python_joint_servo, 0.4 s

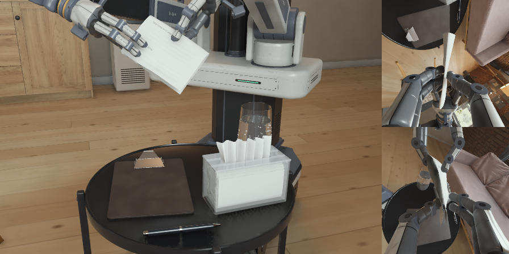R joints -3 100 248 62 -102 -28, 667 73 801, -16 86 -49, 77 42 48, 12, tips 0 -15 146, 12 15 147, -12 14 147. L joints 6 116 36 23 -78 -164, 611 134 823, 62 -32 -72, 77 42 47, 1, tips 0 9 146, 12 -9 147, -12 -8 146. Torso joints 292. Camera 1292 540 925, -82 -45 -36, -48 88 0
right.servo_j([-0.051, 1.750, 0.248, 1.084, -1.775, -0.490])
right.gripper.move(0.012)
right.move_thumb(0.000, -0.015, 0.146)
right.move_index(0.012, 0.015, 0.147)
right.move_middle(-0.012, 0.014, 0.147)
left.servo_j([0.104, 2.018, 0.036, 0.406, -1.356, -2.856])
left.gripper.move(0.001)
left.move_thumb(0.000, 0.009, 0.146)
left.move_index(0.012, -0.009, 0.147)
left.move_middle(-0.012, -0.008, 0.146)
torso.move(0.292)

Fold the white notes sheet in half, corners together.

right.gripper.move(0.041)
right.move_thumb(0.000, -0.030, 0.146)
right.move_index(0.012, 0.028, 0.147)
right.move_middle(-0.012, 0.028, 0.147)
left.gripper.move(0.000)
left.move_thumb(0.000, 0.009, 0.145)
left.move_index(0.012, -0.008, 0.146)
